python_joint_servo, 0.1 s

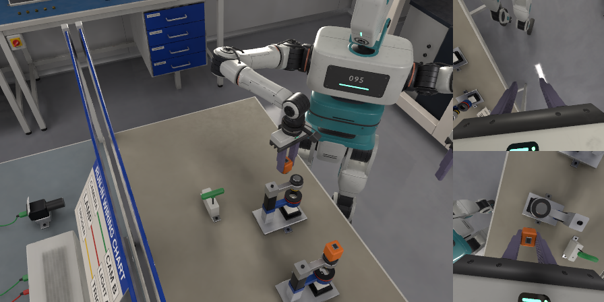R joints 110 40 -99 105 -74 90 12, 435 -165 179, -1 0 -100, 78 -62 -1, 35. L joints 137 56 -115 100 -63 100 -113, 421 310 289, 0 -1 -100, -44 90 0, 60. Torso joints 388. Base. Camera 1298 -115 1135, -66 -20 -73, -30 96 1
right.servo_j([1.913, 0.700, -1.730, 1.834, -1.296, 1.568, 0.213])
right.gripper.move(0.035)
left.servo_j([2.383, 0.978, -2.005, 1.739, -1.100, 1.754, -1.981])
left.gripper.move(0.060)
torso.move(0.388)
base.move(0.000, 0.000, 0.000)

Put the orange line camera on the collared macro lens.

right.servo_j([1.915, 0.705, -1.730, 1.836, -1.295, 1.571, 0.220])
right.gripper.move(0.000)
left.servo_j([2.383, 0.975, -2.004, 1.739, -1.100, 1.755, -1.979])
base.move(0.001, 0.000, 0.015)
